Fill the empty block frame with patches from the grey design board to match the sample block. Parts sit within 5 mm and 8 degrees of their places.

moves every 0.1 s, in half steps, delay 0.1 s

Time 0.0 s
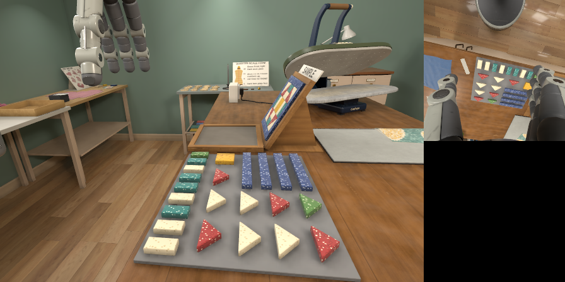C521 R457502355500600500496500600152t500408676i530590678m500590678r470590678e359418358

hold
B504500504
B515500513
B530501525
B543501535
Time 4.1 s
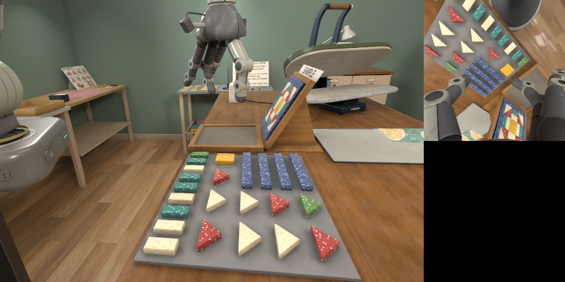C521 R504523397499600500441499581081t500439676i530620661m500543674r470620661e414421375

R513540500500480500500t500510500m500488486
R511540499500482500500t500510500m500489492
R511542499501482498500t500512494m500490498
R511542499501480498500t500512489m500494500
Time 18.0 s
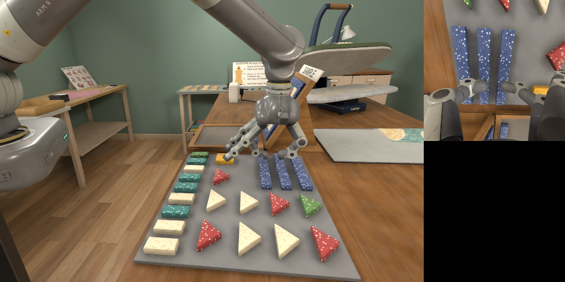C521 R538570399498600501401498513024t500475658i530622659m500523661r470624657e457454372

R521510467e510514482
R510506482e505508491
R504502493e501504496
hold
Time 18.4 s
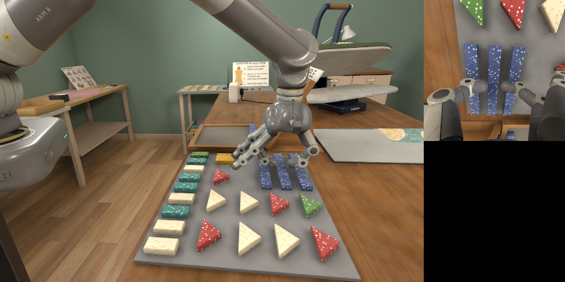C521 R542571394498600501401498513024t500475658i530622659m500523661r470624657e459456369

hold
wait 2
R501504511
R502508521
R502512526
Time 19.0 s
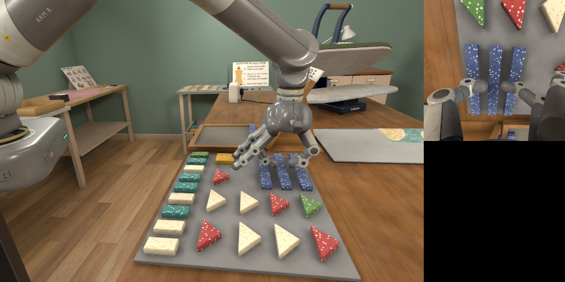C521 R542572395498600501401498513024t500475658i530622659m500523661r470624657e460457370

R503514524
R503512518
R501512511
R501508504
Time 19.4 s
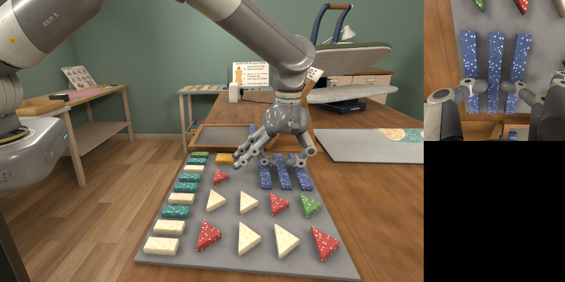C521 R542575400498600500401498513024t500475658i530622659m500523661r470624657e461459372

R500504500
hold
hold
Rt500504500i500502498m500495499
Rm500494499
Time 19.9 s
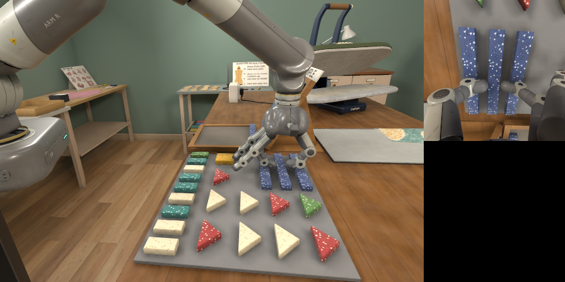C521 R542576400498600501401498513024t500476658i530622659m500522661r470624657e461459372

Rt500504500
Rt500500501i500503497m500499500
Rt500500499i500502498m500497498r500498502
Rt500501499i500499501m500496498r500494505
Ri500497502r500493506
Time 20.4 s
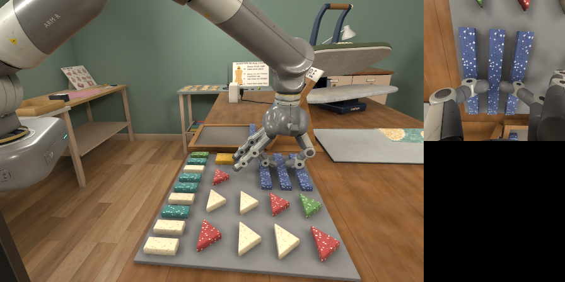C521 R542576400498600501401498513018t500478658i530621661m500519660r470624658e461459372

Rt500502499i500497503r500492506
R500496500i500497502r500492506
R500488500i500495504r500492506
R500480500500502500500i500495504r500493505
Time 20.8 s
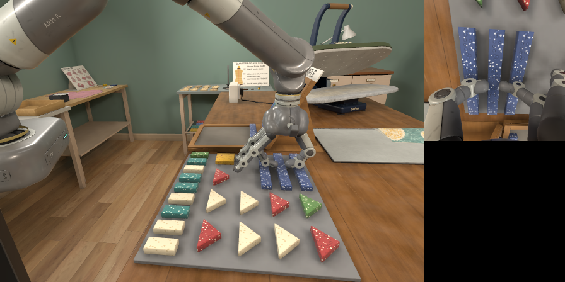C521 R542575400498600501401498513018t500478658i530617664m500519660r470614665e461459372

R497470501
R494462505500506500500
R487460508500512500500i500501499r500498501
R479464514500518500500
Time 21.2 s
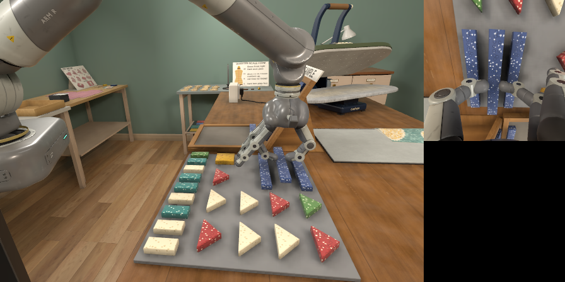C521 R541568401498600501401498517018t500478658i530612667m500519660r470609669e458454373

R471476520500526500500
R465488525499530502500i500498501
R461496530499534502500
R461498532500536500500i500497502
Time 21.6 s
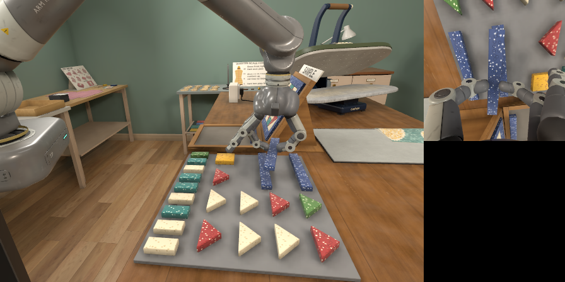C521 R535564406498600501407498537018t500478658i530612667m500519660r470607670e453448376

R461498532500536500500i500496502
R461498532499536502500
R463500532499536502500
R462500534500534500500
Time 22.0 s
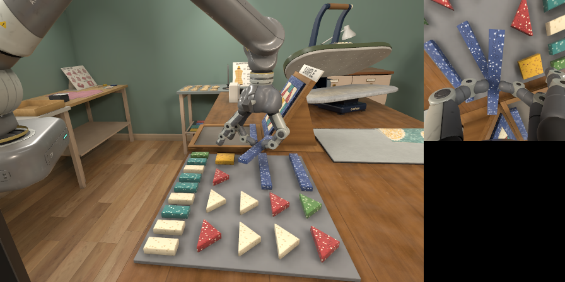C521 R526564413498600501421498562018t500478658i530608669m500519660r470607670e448444381

R464498535500534500500
R463500537500536500500
R466500540500536500500
R469500538500536500500
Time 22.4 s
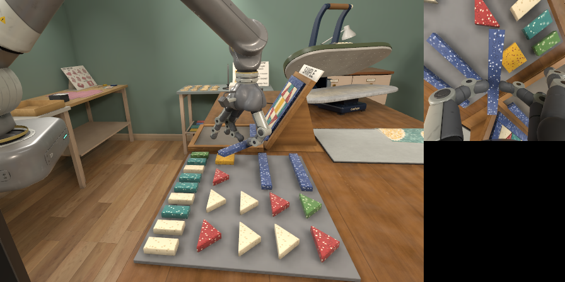C521 R518564421499600501441498581018t500478658i530607669m500519660r470607670e443440386

R468500540499536502500
R472498542499536502500
R475498545500536500500
R479500546500536500500
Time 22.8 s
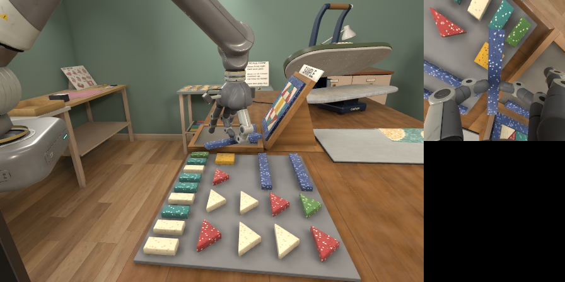C521 R512564430499600501466498594018t500478658i530607669m500519660r470607670e440438392

R485506548500536500500
R491510549502536501500
R498514546500534500500
R501516542500530500500
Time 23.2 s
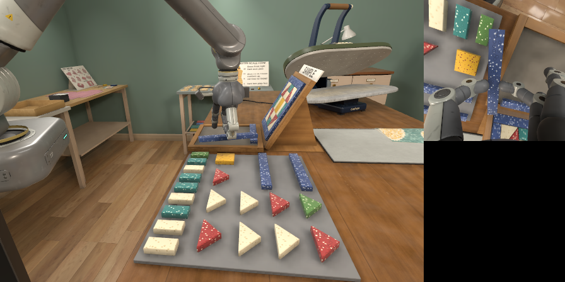C521 R509565441499600502494498600018t500478658i530607669m500519660r470607670e440440399

R504518535501524498500
R507516525501518498500
R505508516500512500500
R503506509500506500500
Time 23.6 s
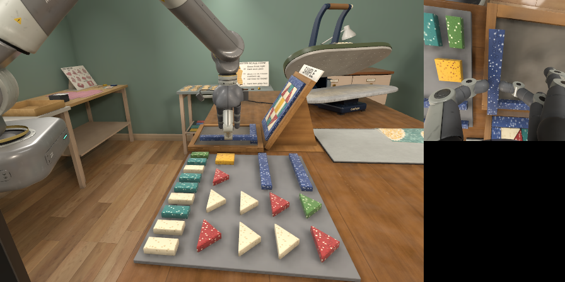C521 R510569448500600501511499599018t500478658i530607669m500519660r470607670e441444404

hold
hold
hold
R500500500502502501500
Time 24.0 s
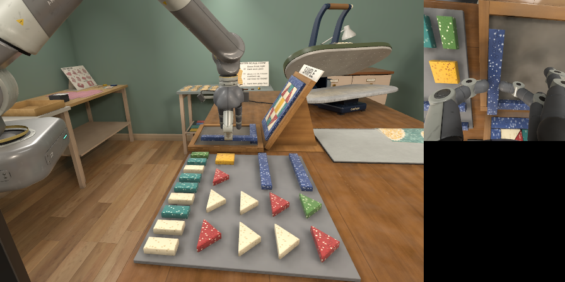C521 R510569449500600501513499599018t500478658i530607669m500519660r470607670e441444404

R500500500
R501500498500500500500
hold
hold
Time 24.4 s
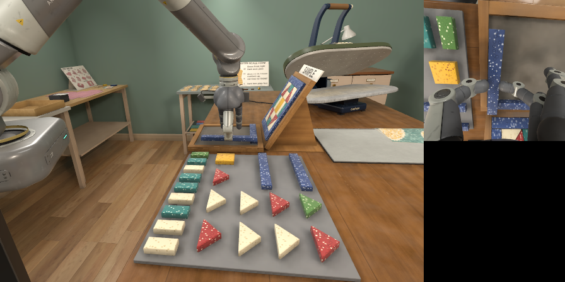C521 R510569448500600502513498599018t500478658i530607669m500519660r470607670e441444404

R498502499499500497500m500497499
R499506497i500502499r500502499
R499510497501500498500i500503498m500498500r500504498
R501514498t500501499i500505497r500505497
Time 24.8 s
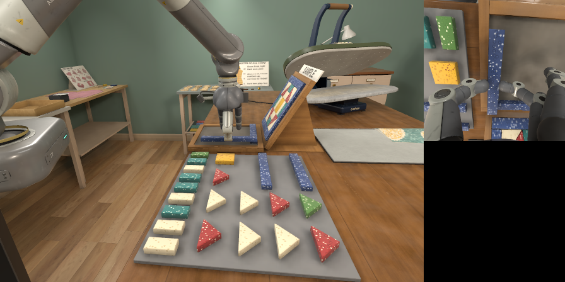C521 R510570448501600501513498599018t500478658i530608669m500519660r470608669e441444404

R500516500i500505497r500505496
R500514500i500505497r500505496
R498510499i500504497r500505497
R498506499i500503497r500504497
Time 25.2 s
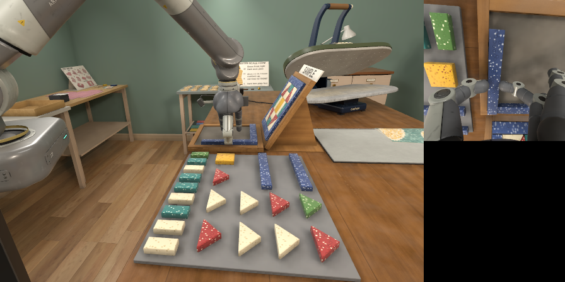C521 R510573448502600502513498599018t500478658i530614665m500519661r470614665e442445405

Ri500503498
Ri500503498m500499499r500503497
Rt500501500
Ri500501499
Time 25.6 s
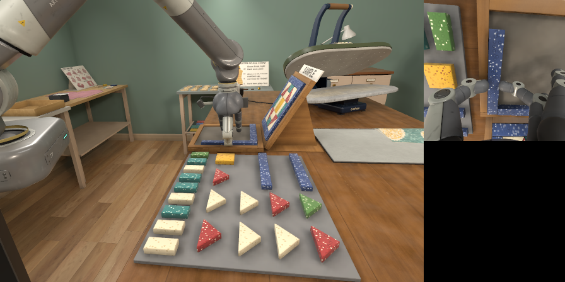C521 R510574448502600502513498599018t500478658i530618662m500519661r470614666e442445405

Rr500505496
Rt500500499r500501500
Rt500499500i500500501m500501500r500499501
Rt500497500m500502500
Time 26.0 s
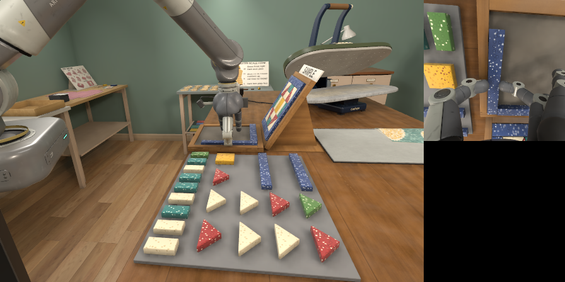C521 R510574448502600502513498599018t500478658i530619662m500519660r470616664e442445405

Rm500503500
Rt500498500i500502498m500503500r500504497
Ri500504496r500506495
Ri500505496r500506495
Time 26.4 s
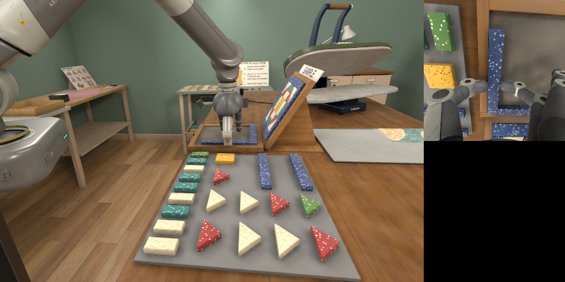C521 R510574448502600502513498599023t500475658i530619662m500522660r470617664e442445405

Ri500504497r500505495
R500490500i500502498r500505496
R500478500r500504496
R497468497500502500500i500501499
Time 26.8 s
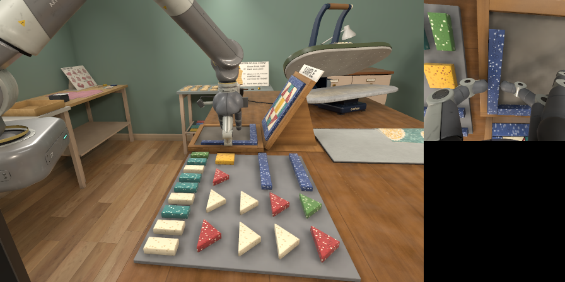C521 R510573448502600502513498599024t500475657i530623659m500522660r470620661e441444404

R492464491500506500500i500505496r500505496
R485474481500512500500i500505496r500503497
R476486469500518500500r500504496
R467496458499526502500r500502498
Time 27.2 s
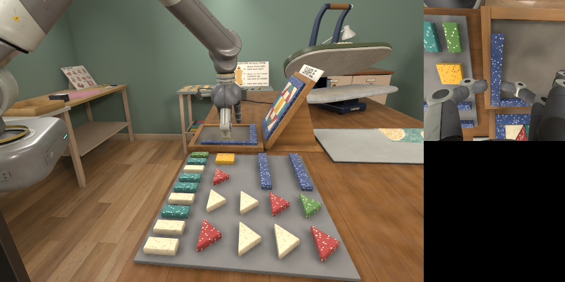C521 R508566445502600502520498598024t500475658i530625657m500522660r470623658e437439402

R462498448499530502500
R463500438500534500500
R467500433500536500500
R479500428499536502500
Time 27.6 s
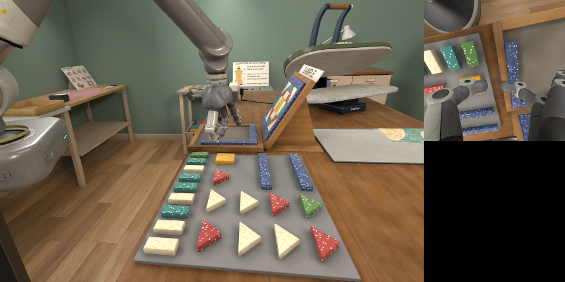C521 R500566433502600502543498590024t500475658i530624658m500522660r470625656e430433397

R494500427499536502500
R516500430499536502500
R534500437499536502500
R552500449500536500500
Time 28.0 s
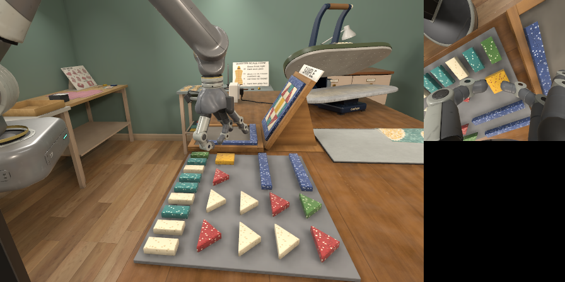C521 R500566417502600501567498575024t500475658i530623658m500522660r470625656e430431393

R561502459500536500500
R568500469500536500500
R571500474498536499500
R573500481498536499500
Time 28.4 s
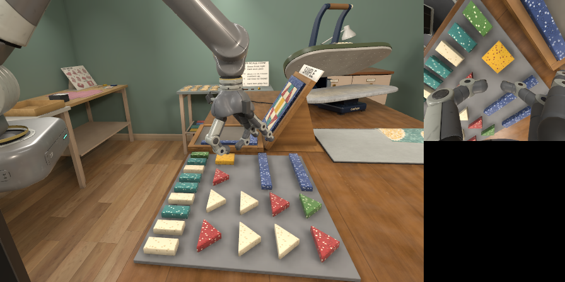C521 R514566409502600501585498553024t500475658i530623658m500522660r470625656e438437393

R574500486500536500500
R575500488500536500500
R576502491501536498500
R575506494501536498500
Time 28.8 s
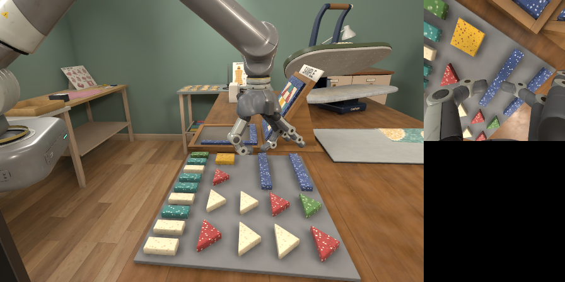C521 R531566406501600500596499527024t500475658i530623658m500522660r470625656e448447396

R575508494501536498500
R573514496501534498500
R564518497501530498500
R552518500501524498500
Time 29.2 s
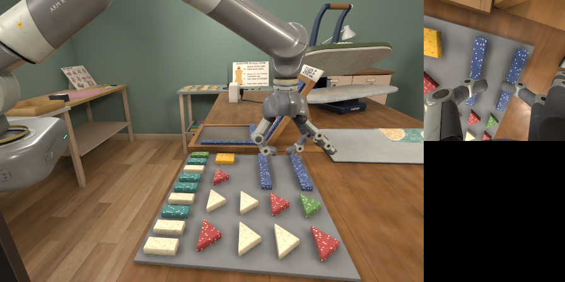C521 R547569404501600500600499500024t500475658i530623658m500522660r470625656e458460397

R540514498501520498500
R525510500501512498500
R515506500501506498500
hold
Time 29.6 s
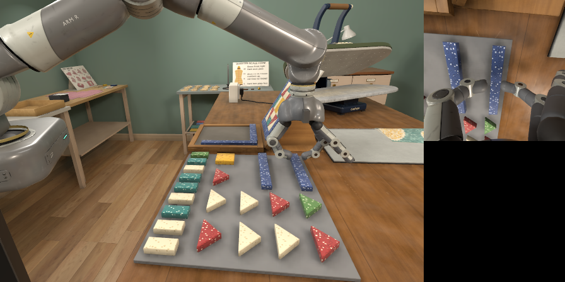C521 R555572404501600500599499487024t500475658i530623658m500522660r470625656e462467398

hold
hold
hold
hold
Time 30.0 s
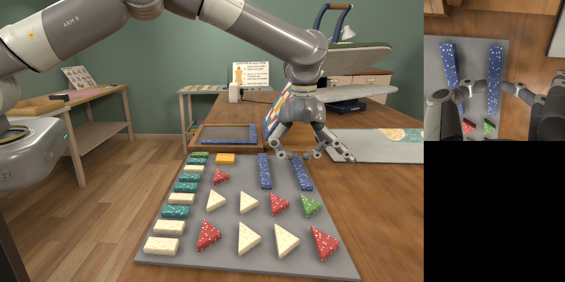C521 R555572404502600500599498487024t500475658i530623658m500522660r470625656e462467398

R499502491
R498506480
R498512474
R497514476
R497514482
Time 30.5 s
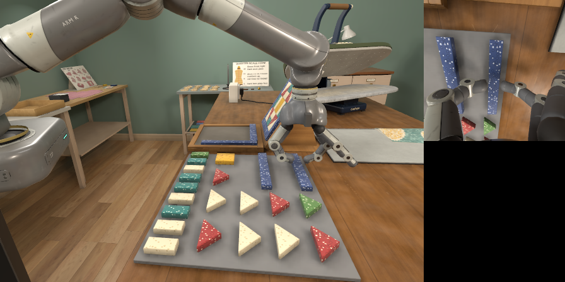C521 R555573400502600500599498487024t500475658i530623658m500522660r470625656e462467396

R499510489
R499508496
hold
hold
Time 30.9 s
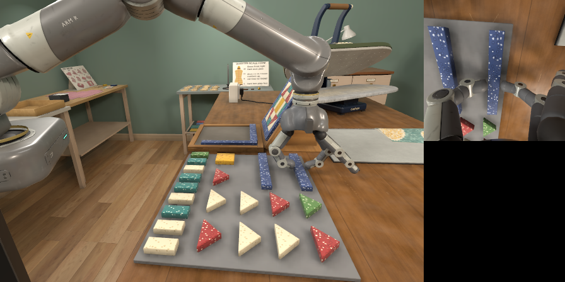C521 R554576398502600500599498487024t500475658i530623658m500522660r470625656e463467395

R500500500
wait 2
Rt500505500i500501499m500495499
hold
Rm500495500
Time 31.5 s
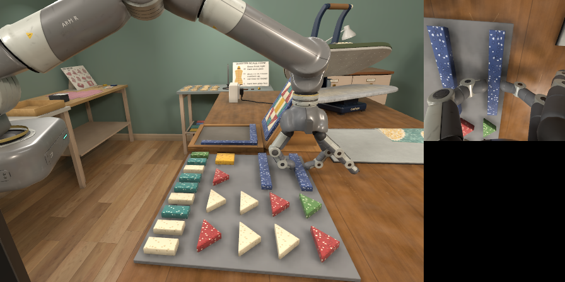C521 R554576398502600500599498487018t500478658i530623659m500519660r470625656e463467395

Rt500500501i500502498m500499500
Rt500500499i500501499m500497498r500498502
Rt500501499i500498502m500496498r500493506
Rt500502498i500496503m500496498r500493506
R500496500i500495504r500492506
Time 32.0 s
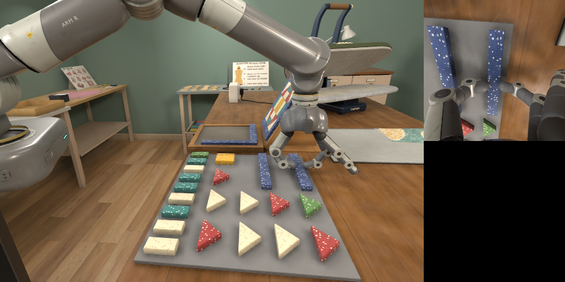C521 R554576398502600500599498487018t500477658i530621661m500519660r470621660e463467395

R500492500r500492506
R500484500i500499500r500492505
R497474501500502500500r500493505
R491464503500504500500
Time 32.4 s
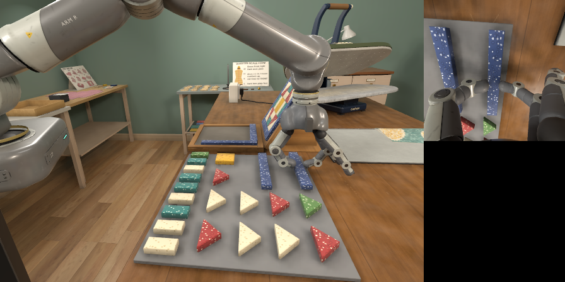C521 R554573398502600500599498486018t500477658i530612667m500519660r470612667e462465395

R479460508500508500500e477466514
R463462511500514500500e466456521
R445470520500522500500
R430482530499528502500i500505496r500498501
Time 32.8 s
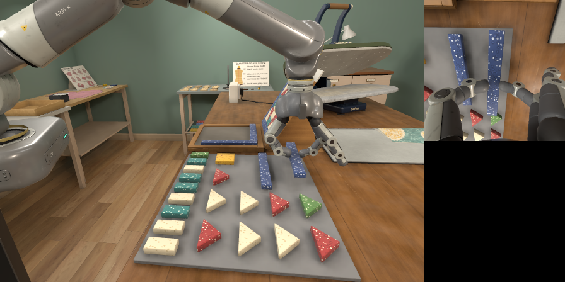C521 R548565400502600500597498478018t500477658i530609669m500519660r470609669e454456399

R420490540499532502500
R419496550500536500500
R421500557500536500500
R426500563499536502500
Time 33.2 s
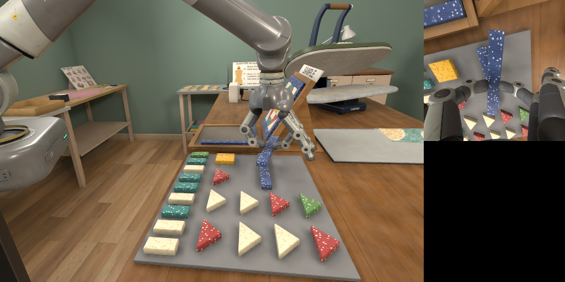C521 R531563410503600500588498454018t500477658i530609669m500519660r470607670e442445406

R433500571499536502500
R442500578499536502500
R448500584499536502500
R456500587499536502500
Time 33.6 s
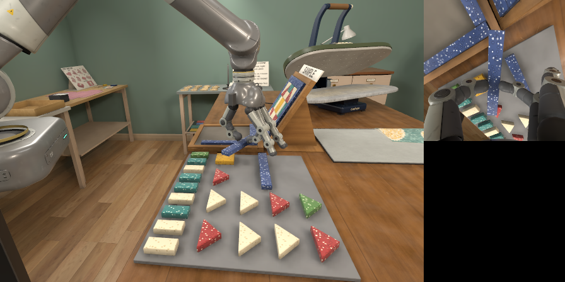C521 R517563426502600499572498431018t500477658i530609669m500519660r470607670e432442416

R463500589499536502500
R471500592500536500500
R478500596500536500500
R484500596500536500500
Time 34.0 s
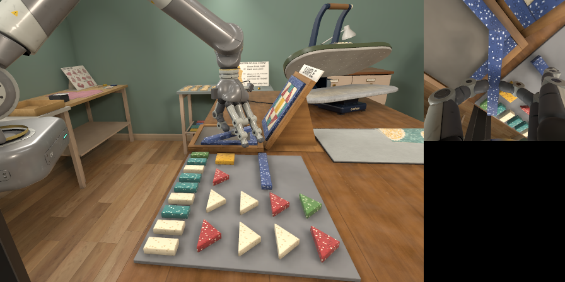C521 R509563447501600498550498413018t500477658i530609669m500519660r470607670e426445427

R490500598502536501500
R495500597502536501500
R498502598500534500500
R502508599500534500500
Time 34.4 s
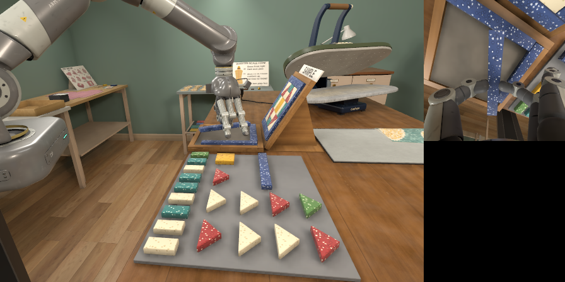C521 R507563468500600498524498403018t500477658i530609669m500519660r470607670e424455437

R507514592501534498500
R510516587503534499500
R510516574503528499500
R509518559502522501500
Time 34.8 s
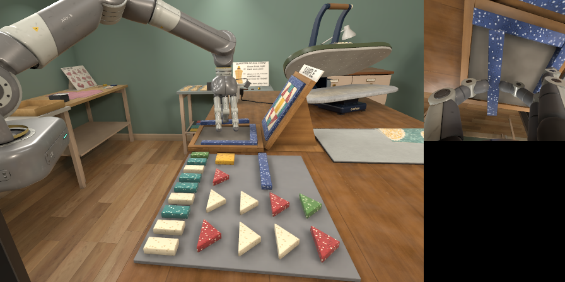C521 R509566489500600498498498400018t500477658i530609669m500519660r470607670e427469446

R508514542502516501500
R505508523501510498500
R503504509
R501500504503500499500
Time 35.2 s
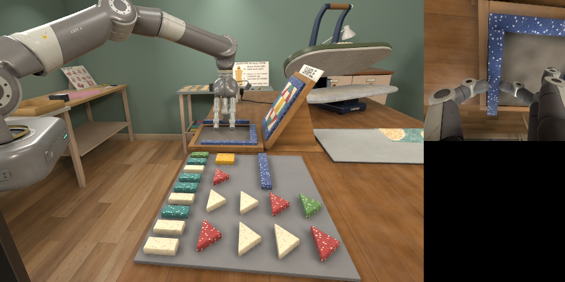C521 R510569497500600497487497401018t500477658i530609669m500519660r470607670e429475448

hold
hold
hold
hold
